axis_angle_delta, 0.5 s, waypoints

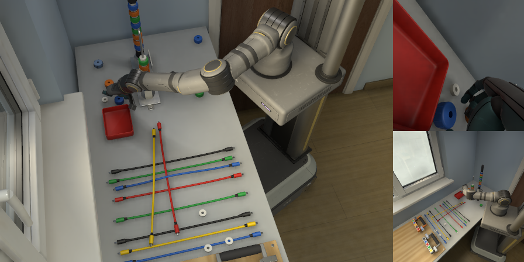R 493 -335 25, -27 -22 -94, 64 -77 0, 29, tips 13 10 91, 13 68 91, 5 36 62. Base. Camera 915 683 1344, -35 -45 -82, -79 61 0

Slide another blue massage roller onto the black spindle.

position: 0.0 -0.2 -1.6; rotation: -0.30 -0.94 0.14 0.1; gripper: 1.8; thumb: 0.1 0.6 0.0; index: 0.1 -1.0 0.0; middle: 0.0 0.0 -0.1
base: 0.0 0.0 0.0
